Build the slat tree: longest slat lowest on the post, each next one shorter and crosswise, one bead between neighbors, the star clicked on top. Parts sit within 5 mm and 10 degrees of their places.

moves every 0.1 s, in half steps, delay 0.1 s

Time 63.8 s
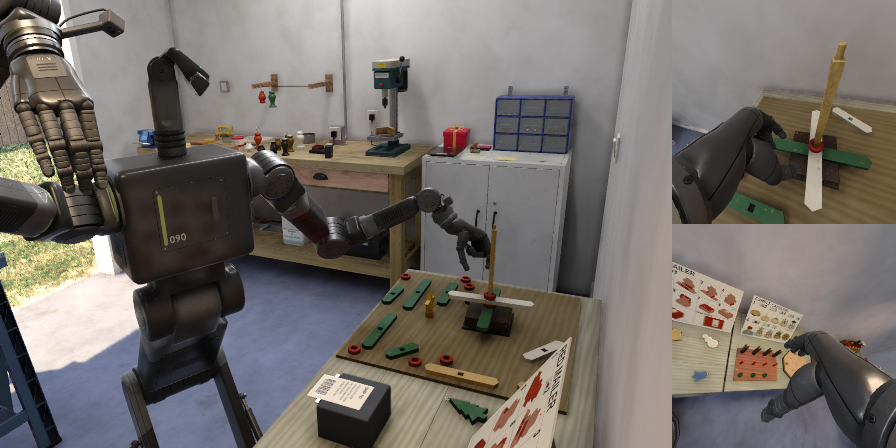C519 R422532401500600500560500420096t515488623i521606624m504606625r487607622l472604602e352539418 L588646576505587450401499490027t515482624i515424626m506457573r490460565l479460559e489633604

L448516560498538499500
L443528556497536501500
L437540549499534502500
L435548544500530500500
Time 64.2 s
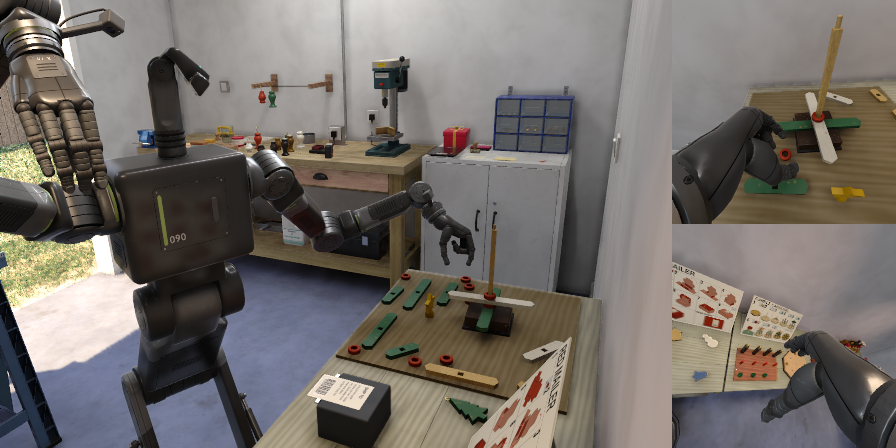C519 R422532401500600500560500420096t515488623i521606624m504606625r487607622l472604602e352539418 L576650591490585449402500520027t515482624i515424626m506457574r490460566l478461560e483630611

L435554538500526500500
L438556530500522500500
L440556523503520499500
L445552516503516499500
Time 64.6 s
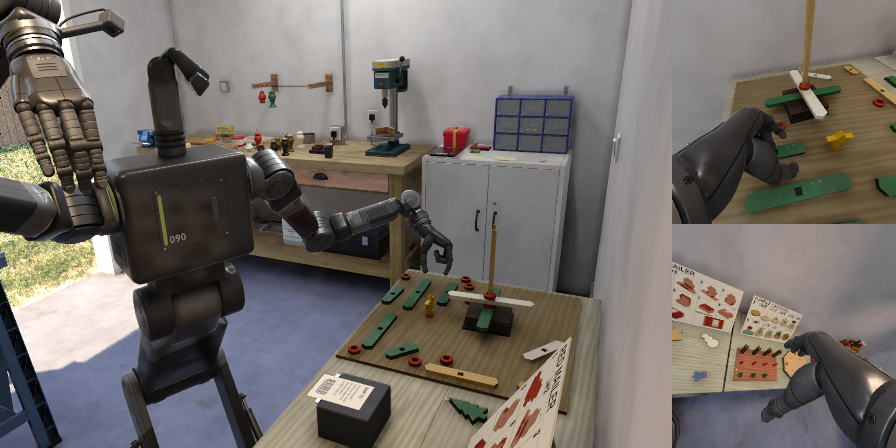C519 R422532401500600500560500420096t515488623i521606624m504606625r487607622l472604602e352539418 L562662599481585452407500537027t515482624i515424626m506457574r490460566l478461560e476632612

L455546511504512500500
L466536507502508501500
L482520502502504501500
L494506498
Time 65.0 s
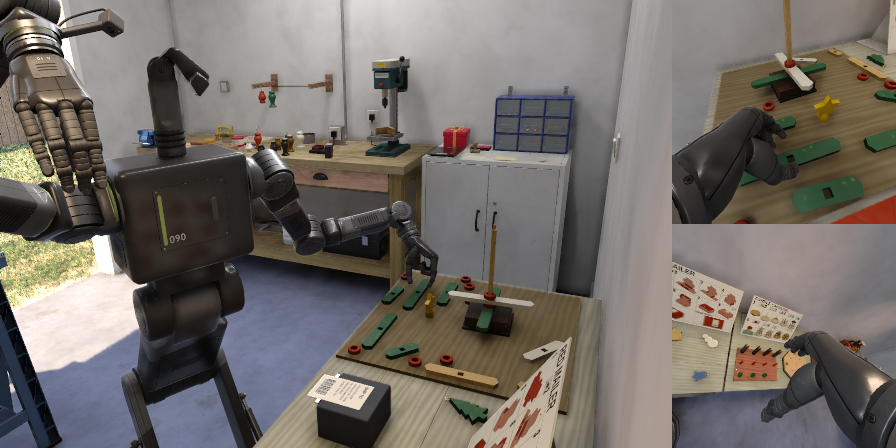C519 R422532401500600500560500420096t515488623i521606624m504606625r487607622l472604602e352539418 L554670601478586455410500544027t515482624i515424626m506457574r490460566l478461560e471634612

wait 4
L501496496
hold
L501498496
L501498496
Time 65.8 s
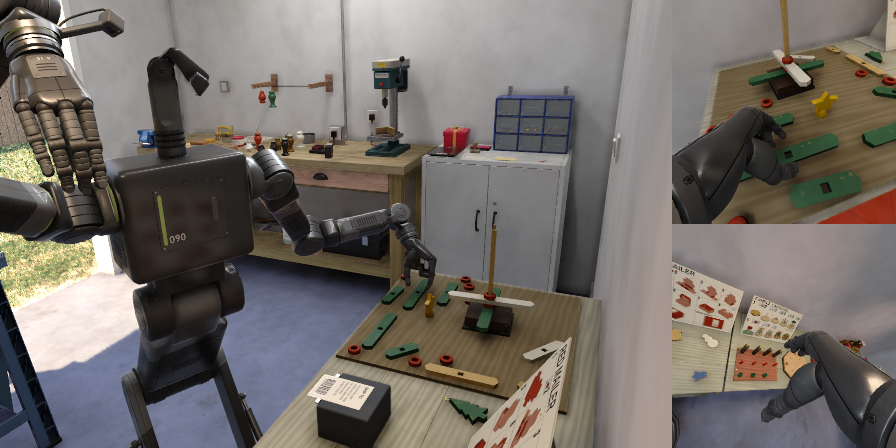C519 R422532401500600500560500420096t515488623i521606624m504606625r487607622l472604602e352539418 L553671601478586455410500544027t515482624i515424626m506457574r490460566l478461560e471634612

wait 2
L501510498t500495500i500507500
L501522498
L499526497t500495500i500507500
L499520497t500496500i500508499
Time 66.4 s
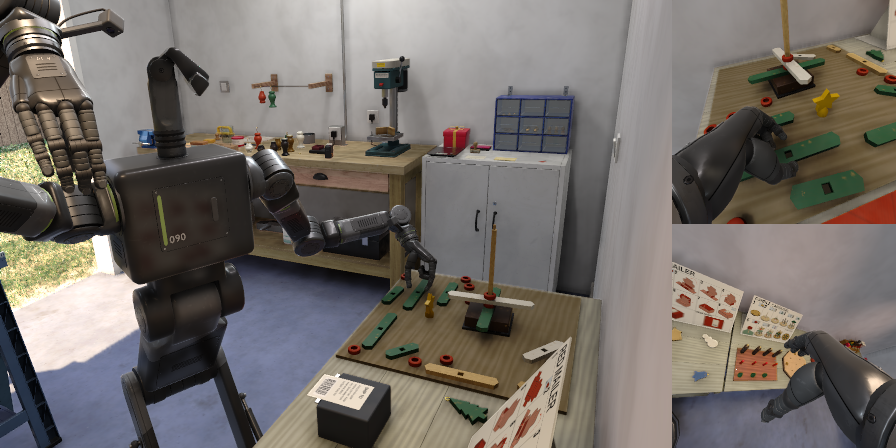C519 R422532401500600500560500420096t515488623i521606624m504606625r487607622l472604602e352539418 L554673601478586455410500544022t515479625i515428626m506457574r490460566l478461560e471634611

L499514497t500496500i500507500
Lt500496500i500507500
Lt500495500i500506500
L501500498t500496499i500505498
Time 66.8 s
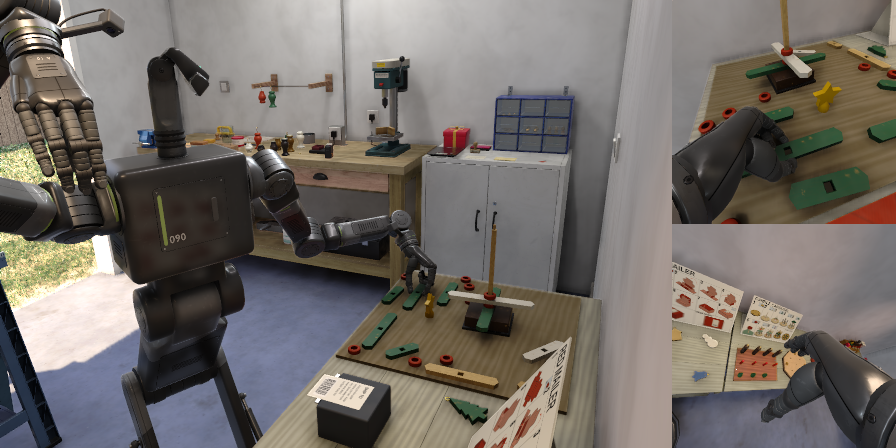C519 R422532401500600500560500420096t515488623i521606624m504606625r487607622l472604602e352539418 L554677601478586455410500544015t515476625i515435626m506457574r490460566l478461560e472635610

Lt501489497i502511496m500500498r500500498l501500498
Lt501483495i503516494m500500497r500500497
L499494497t501482495l501500497
L499488497t501482495i502517494m500500497r500500497
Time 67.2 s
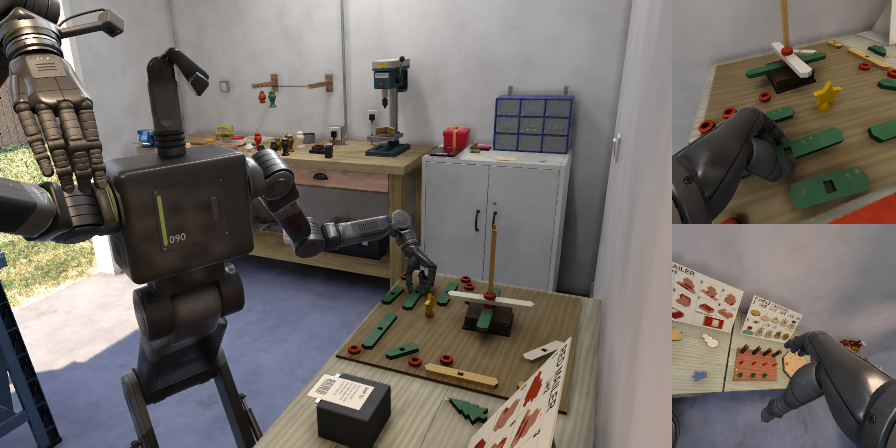C519 R422532401500600500560500420096t515488623i521606624m504606625r487607622l472604602e352539418 L554677601478586455410500544013t515475624i516437625m506457573r490460564l479461558e472635610

L499476497m500500497r500500497l500500498
L500466496m500500497l500500498
L495460479503498499500m500500497r500500497l500500498
L490456458505496498500
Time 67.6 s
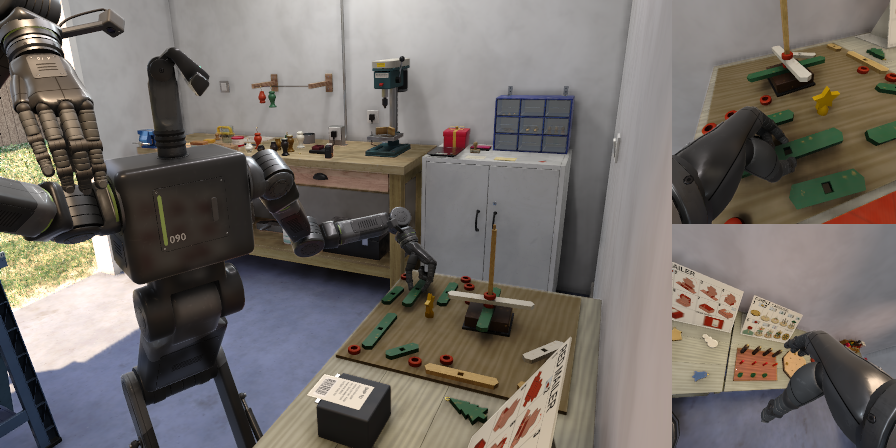C519 R422532401500600500560500420096t515488623i521606624m504606625r487607622l472604602e352539418 L553673601478587455410500544012t515474624i515437625m506456569r491460561l479460555e471634611

L485454437506494496500m500500497r499500497l500499498
L483452424508490496500
L487450412508486496500m500500497r500499498l500499498
L493446404508484496500
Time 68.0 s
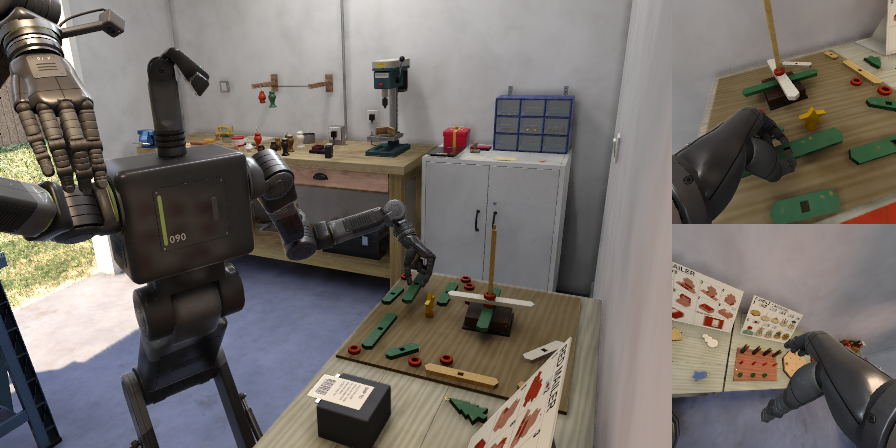C519 R422532401500600500560500420096t515488623i521606624m504606625r487607622l472604602e352539418 L551664590482589458408500540012t515474624i515437625m506456566r490460558l479460553e464637610

L503444399508482496500
L514444399509480499500m500499498r499499499l500499499
L526440401507478498500
L534436406505478498500
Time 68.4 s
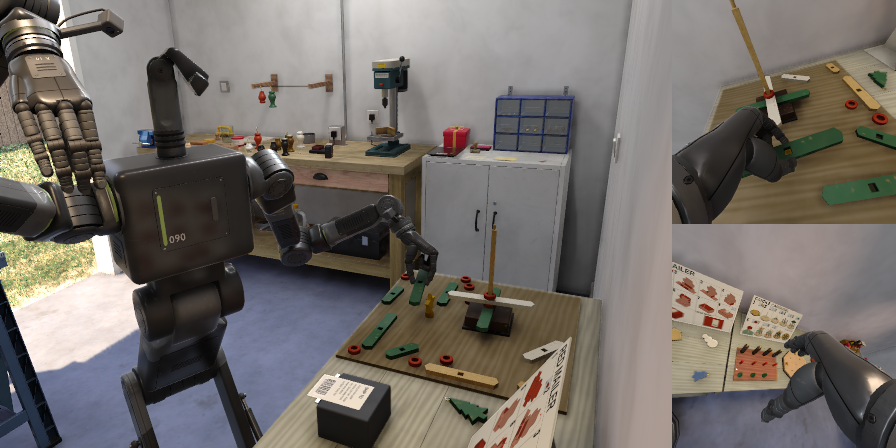C519 R421532401500600500560500420096t515488623i521606624m504606625r487607622l472604602e352539418 L551653570489592462404500528013t515474624i515437625m506456564r490459557l478459552e464640606

L542430415504480500500r500498499
L547424425503482499500e598486472
L552416438502484501500
L556412452500488500500
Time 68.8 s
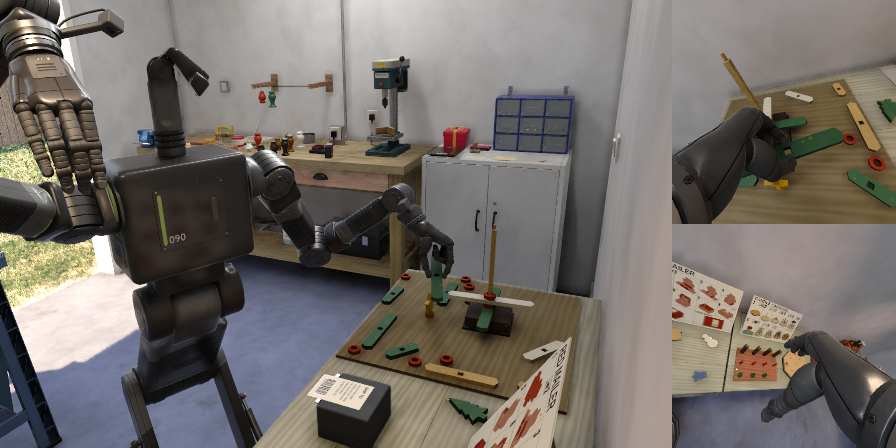C519 R422532400500600500560500420096t515488623i521606624m504606625r487607622l472604602e352539418 L560640553495593464401500514013t515474624i515437625m506455562r490457556l478458551e480639602

L559408468498492499500
L558408481496498500500
L556410497494504500500
L554414509494508500500
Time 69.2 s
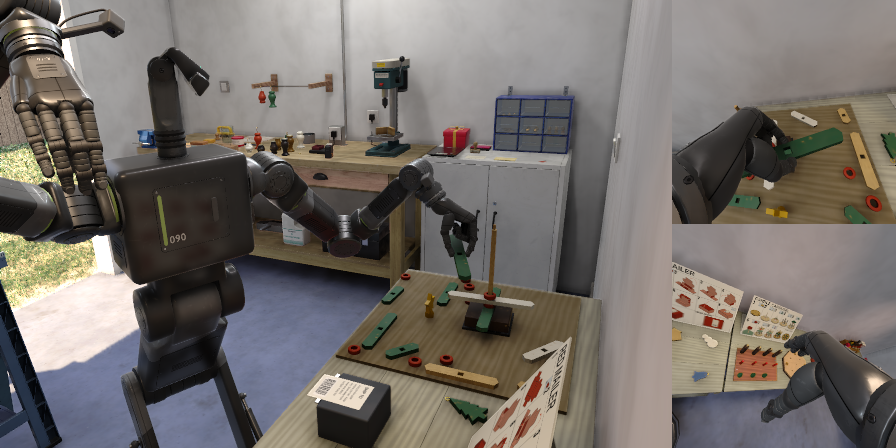C519 R422532400500600500560500420096t515488623i521606624m504606625r487607622l472604602e352539418 L574619545496593463400499508013t515474624i515437625m506455562r490457556l478458551e505626598

L554422522492512499500
L552434528491516501500
L549450535491518501500
L548466539491520501500
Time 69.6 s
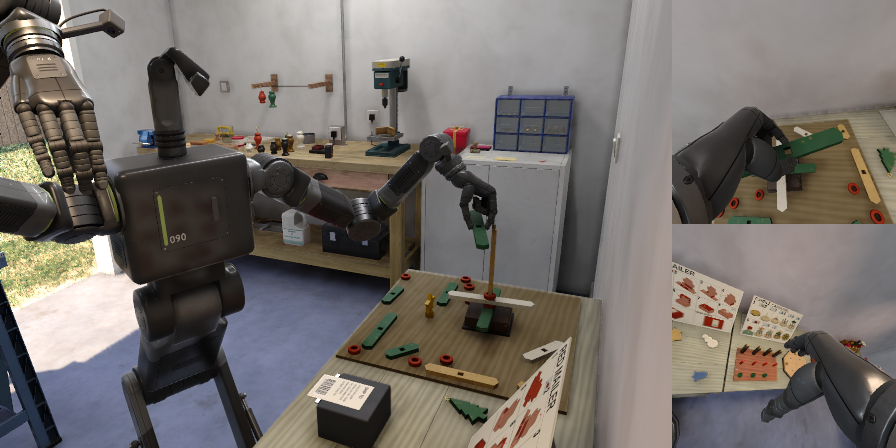C519 R422532400500600500560500420096t515488623i521606624m504606625r487607622l472604602e352539418 L583606549493591459401500516013t515474624i515437625m506455562r490457556l478458551e513617598

L542490537489520500500
L536506535491522501500
L527520525493520502500
L519524513496518500500
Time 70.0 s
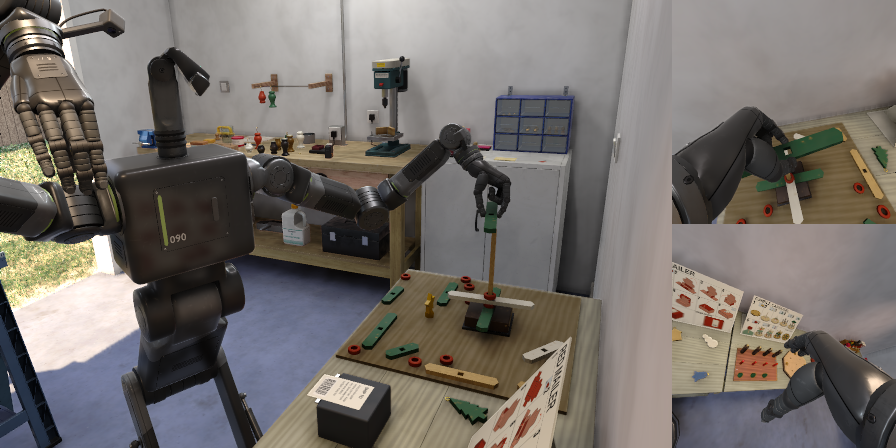C519 R422532400500600500560500420096t515488623i521606624m504606625r487607622l472604602e352539418 L592603557485588454405500531013t515474624i515437625m506455562r490457556l478458551e517609598

L509516503
L502504501
hold
hold
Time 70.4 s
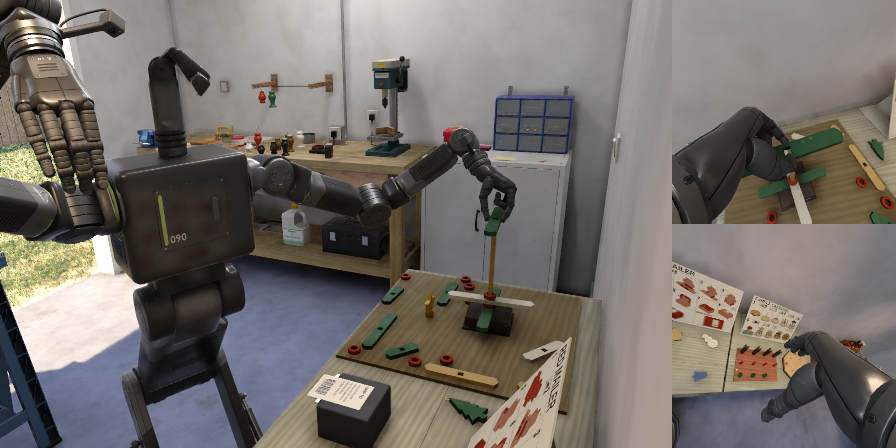C519 R422532400500600500560500420096t515488623i521606624m504606625r487607622l472604602e352539418 L595606559481587454408500539013t515474624i515437625m506455562r490457556l478458551e518608598

hold
hold
L498498499500502500500
hold
hold
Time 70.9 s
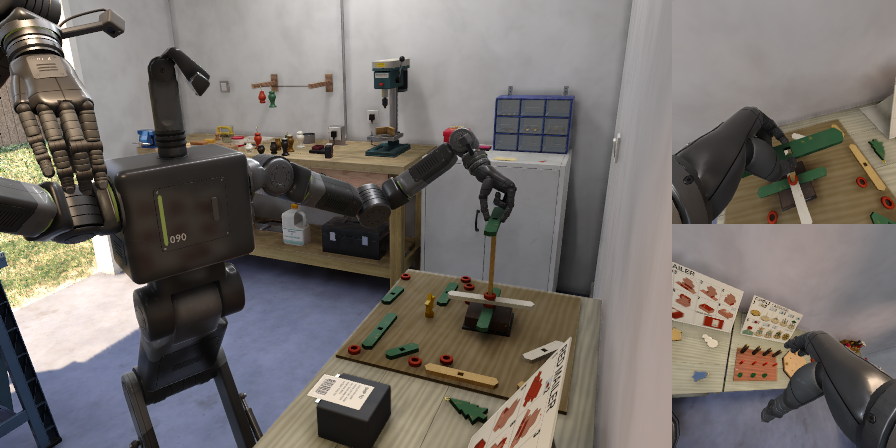C519 R422532400500600500560500420096t515488623i521606624m504606625r487607622l472604602e352539418 L595606559481587454408500539013t515474624i515437625m506455562r490457556l478458551e518608598

L496496499
hold
hold
L498500499
L499504497500498500500
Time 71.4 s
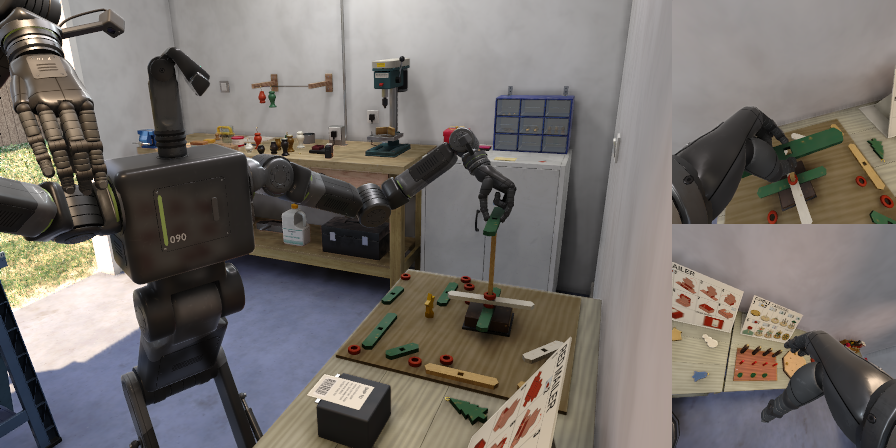C519 R422532400500600500560500420096t515488623i521606624m504606625r487607622l472604602e352539418 L595606559481587454408500539013t515474624i515437625m506455562r490457556l478458551e518608598

L499506497
L499506497
L498508499
L498508499
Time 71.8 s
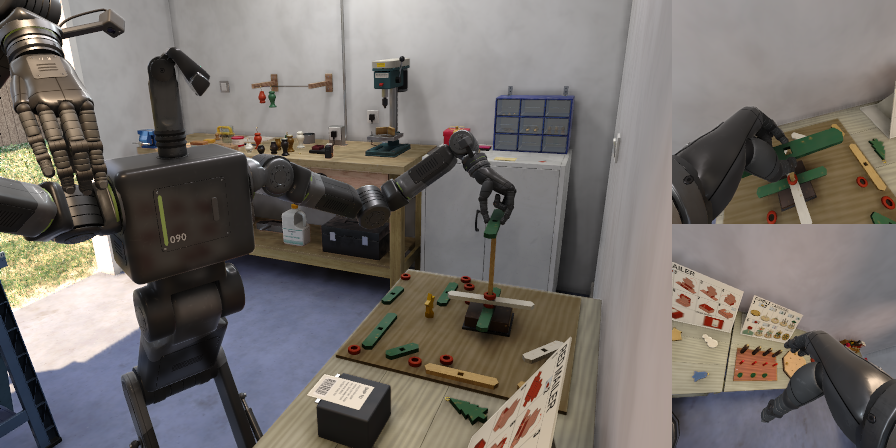C519 R422532400500600500560500420096t515488623i521606624m504606625r487607622l472604602e352539418 L595608559481587454408500538013t515474624i515437625m506455562r490457556l478458551e518609598

L498508499
L499506497
L499508497
L498508499
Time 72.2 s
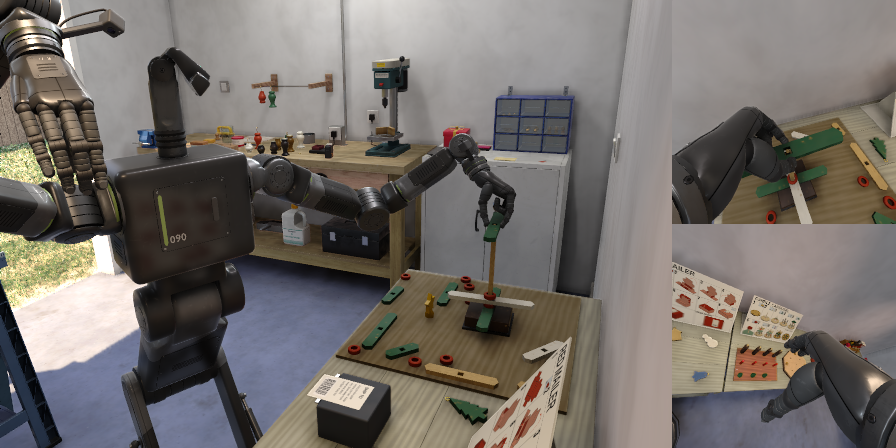C519 R422532400500600500560500420096t515488623i521606624m504606625r487607622l472604602e352539418 L595610559481586454408500538013t515474624i515437625m506455562r490457556l478458551e517610597

L498508499
L498506499
L498504499
L498502499
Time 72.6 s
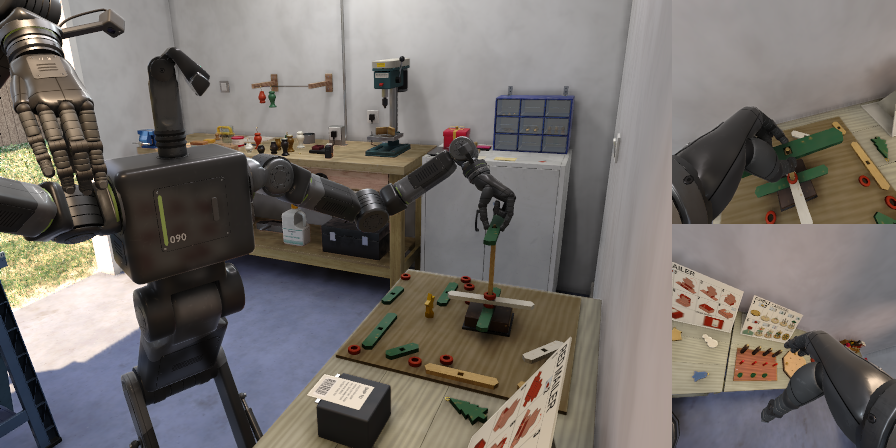C519 R422532400500600500560500420096t515488623i521606624m504606625r487607622l472604602e352539418 L595612559481587454408500538013t515474624i515437625m506455562r490457556l478458551e517611597

hold
hold
hold
L499514497
L498536499
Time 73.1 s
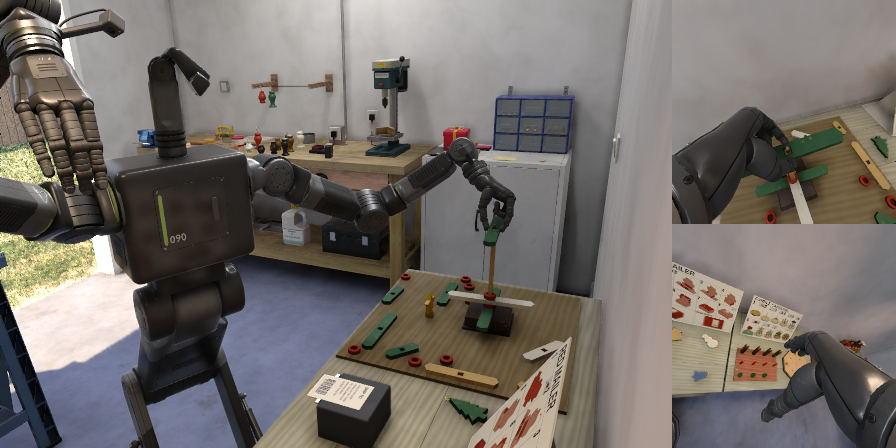C519 R422532400500600500560500420096t515488623i521606624m504606625r487607622l472604602e352539418 L595613559481587454408500538013t515474624i515437625m506455562r490457556l478458551e517612597

L498562499
L498576499
L498592499
L498600499
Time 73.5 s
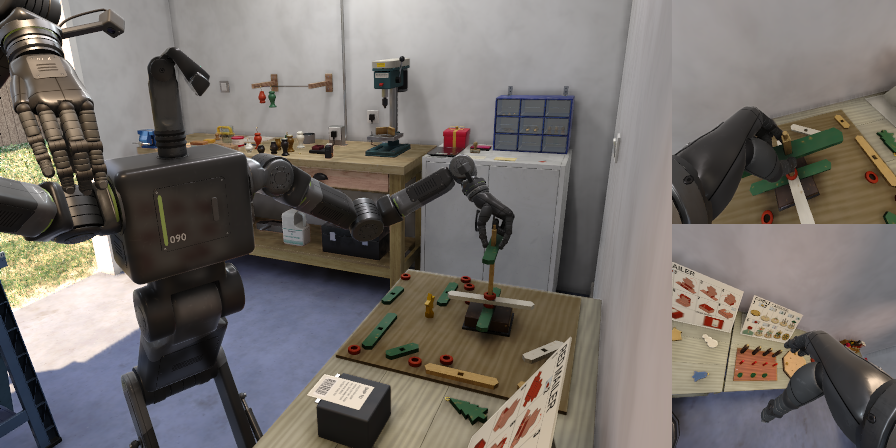C519 R422532400500600500560500420096t515488623i521606624m504606625r487607622l472604602e352539418 L595627559481586454408500538013t515474624i515437625m506455562r490457556l478458551e514617596

L498604499
L498598499
L499582497
L499562497
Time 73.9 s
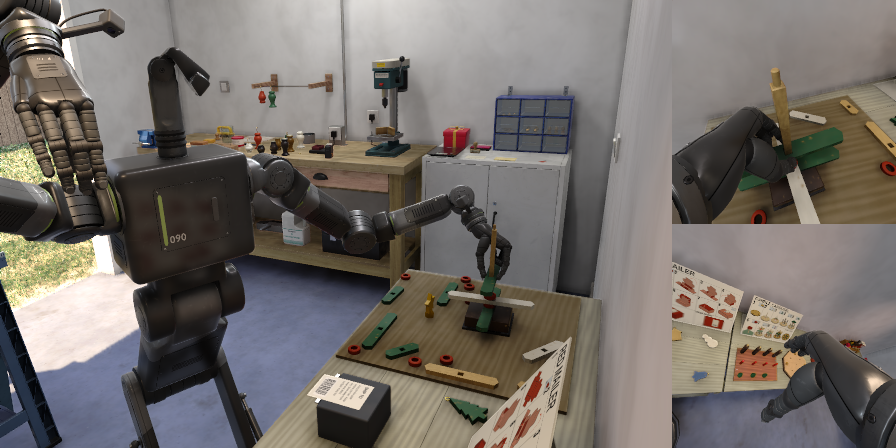C519 R422532400500600500560500420096t515488623i521606624m504606625r487607622l472604602e352539418 L595648559481586454408500539013t515474624i515437625m506455562r490457556l478458551e508625593

L498538499
L498522499
L498506499
hold
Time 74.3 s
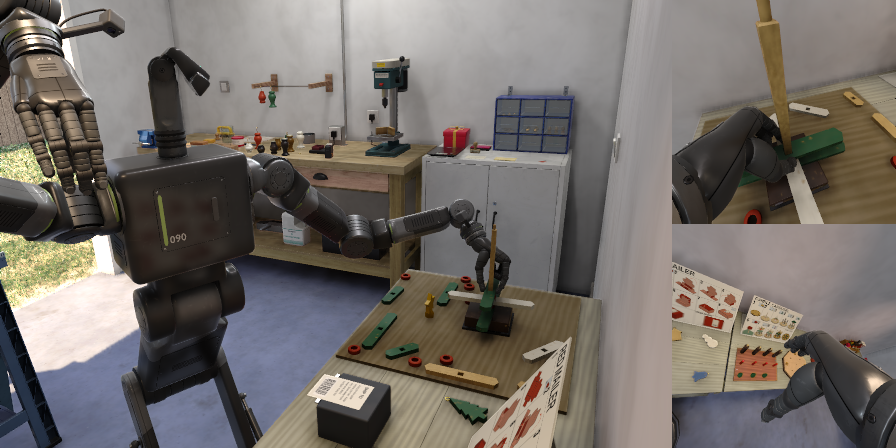C519 R422532400500600500560500420096t515488623i521606624m504606625r487607622l472604602e352539418 L595656559481586453408500538013t515474624i515437625m506455562r490457556l478458551e507628591

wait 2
Lt500491498i501509498
Lt499500500i500500501
L499496497t500501500i500499500
Lt500502500i500499499
L498494499t500502500i500498499
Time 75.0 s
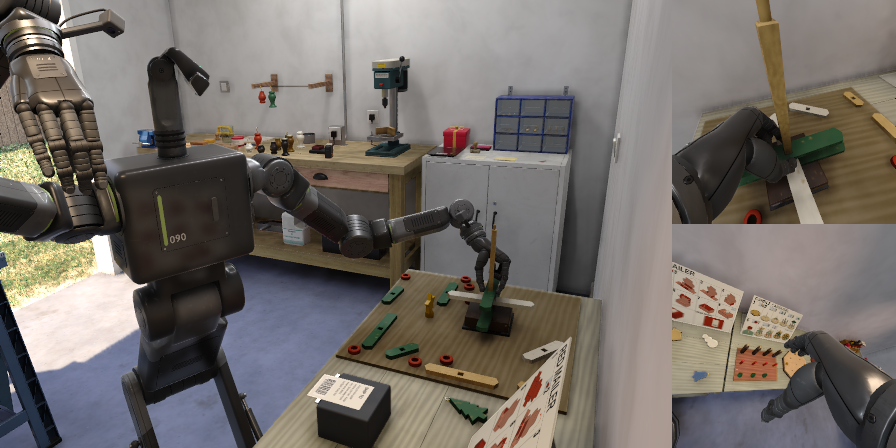C519 R422532400500600500560500420096t515488623i521606624m504606625r487607622l472604602e352539418 L595656559481586454408500538015t515475624i515435626m506455562r490457556l478458551e507628591

L499490502t500502500i500497500
L503482510t500508500i500490500m500501504r500502504l501502502
L506474517500498500500i500489500m500501506l501502503
L510472529500494500500r500502507l501502506
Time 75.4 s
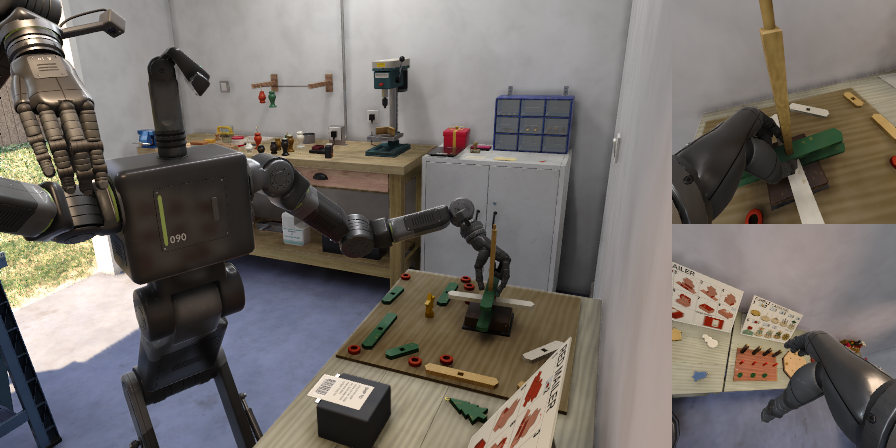C519 R422532400500600500560500420096t515488623i521606624m504606625r487607622l472604602e352539418 L595654559481586454408500538020t515478624i515431625m506456563r490457556l478459552e507628592

L514476543500488500500t500502500m500500506
L512482560500482500500m500500506
L508488571500476500500m500500505r500500502l500500502
L503498580500472500500m500500503r500500502l500500502
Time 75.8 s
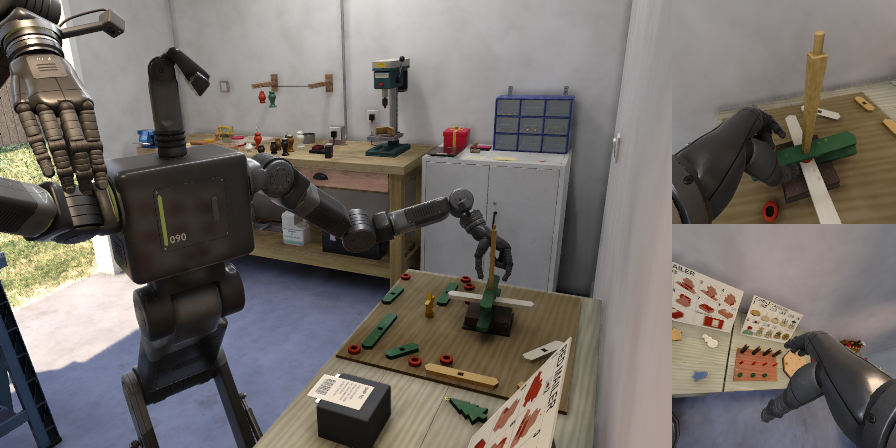C519 R422532400500600500560500420096t515488623i521606624m504606625r487607622l472604602e352539418 L598650568484586452405500531030t515484624i515423625m506457571r490459563l479461557e508625595

L499506585500468500500r500500502
L494518587500466500500
L490528590502466501500
L488538591502466501500
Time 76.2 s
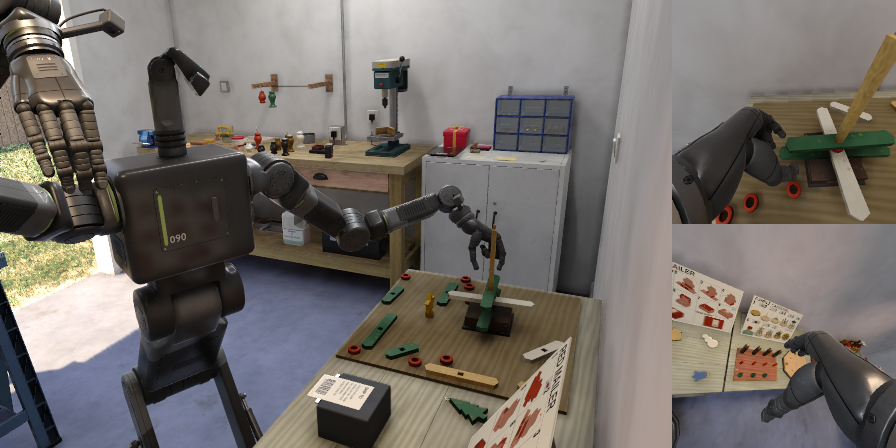C519 R422532401500600500560500420096t515488623i521606624m504606625r487607622l472604602e352539418 L599651586495586449400500509030t515484624i515423625m506457574r490459565l479461559e503626599

L486542591502466501500
L485548588502464501500
L483546581503466499500
L484544573501470498500
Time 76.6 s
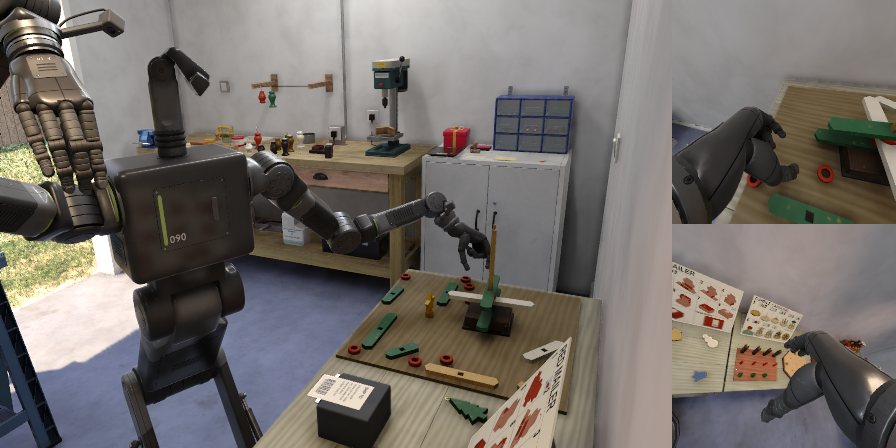C519 R422532401500600500560500420096t515488623i521606624m504606625r487607622l472604602e352539418 L597660605507586450401499484030t515484624i515423625m506457574r490459565l479461559e496630602

L485540565500474500500
L486534550502478501500
L488526538502484501500
L492514521502490501500
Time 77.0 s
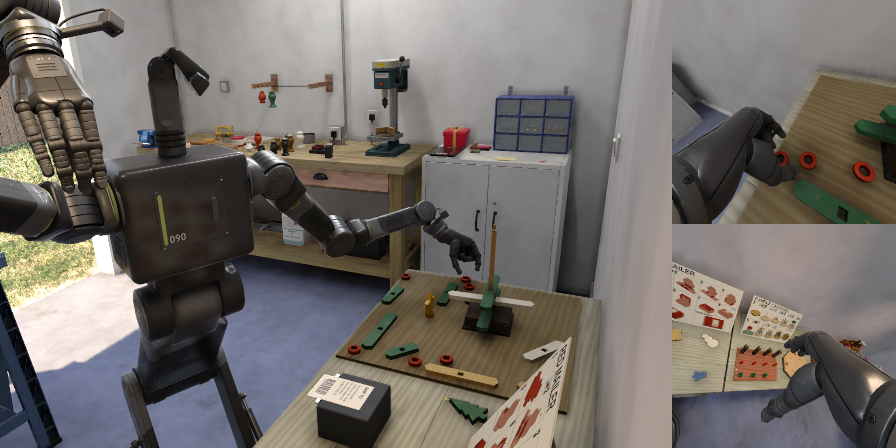C519 R422532401500600500560500420096t515488623i521606624m504606625r487607622l472604602e352539418 L594669619517586453406500466030t515484624i515423625m506457574r490459565l479461559e492632603

hold
hold
hold
L501498498
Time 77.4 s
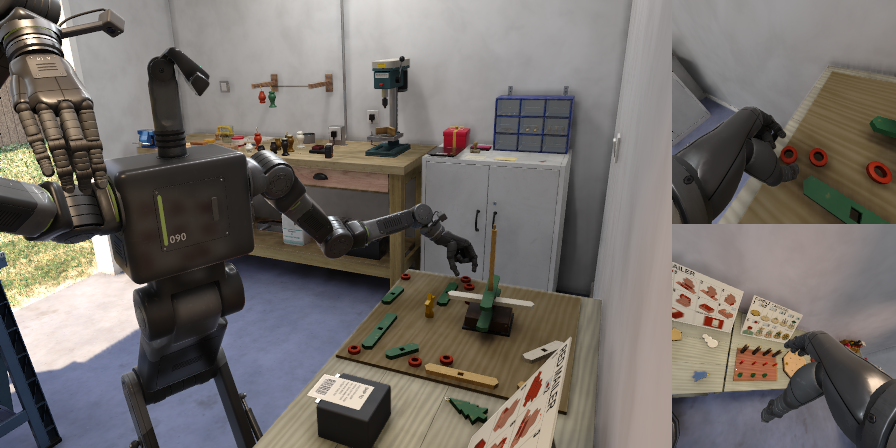C519 R422532401500600500560500420096t515488623i521606624m504606625r487607622l472604602e352539418 L593671622519587454408500462030t515484624i515423625m506457574r490459565l479461559e491632603

L501500498t500497500i500502500
L501510498t500495500i500505500
L499522497t500495500
L499524497t500495500i500505500
L499520497t500496500i500505500
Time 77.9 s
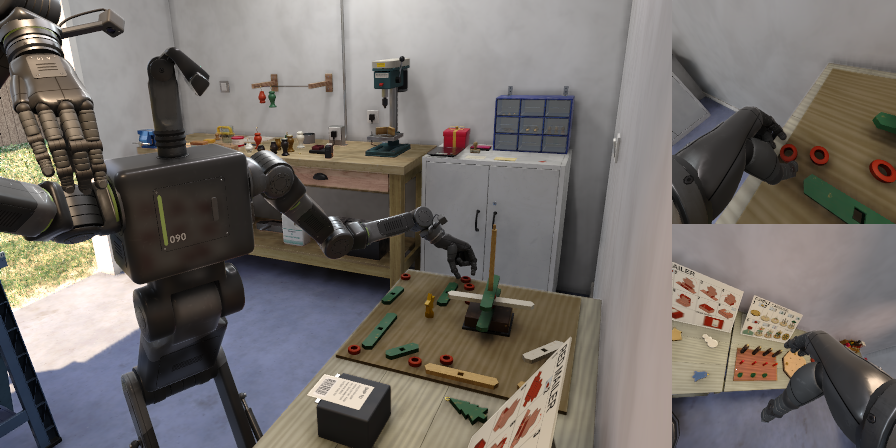C519 R422532401500600500560500420096t515488623i521606624m504606625r487607622l472604602e352539418 L593675622519587454408499462022t515479624i515427625m506457574r490459565l479461559e492633602

L501510498t500496500
L501506498t500496500i500505500
Lt500496500i500505500
L499500497t500495500
